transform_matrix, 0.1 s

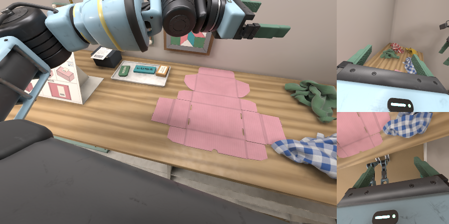R 382 -328 292, 0 0 -100, 0 -100 0, 110. L 591 -83 354, 42 -90 -9, -91 -41 -8, 110. Base. Head 18 54. Camera 189 23 466, 56 18 -81, 31 -95 0
right matrix: 1.000 -0.001 0.002 0.382 -0.001 -1.000 0.000 -0.328 0.002 0.000 -1.000 0.292; gripper: 0.110
left matrix: -0.029 -0.907 0.420 0.591 -0.118 -0.414 -0.902 -0.083 0.993 -0.076 -0.095 0.354; gripper: 0.110
base: 0.000 0.000 0.000
head: 0.316 0.945

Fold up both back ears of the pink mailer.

left matrix: 0.357 -0.837 0.414 0.589 -0.185 -0.498 -0.847 -0.066 0.915 0.226 -0.333 0.301
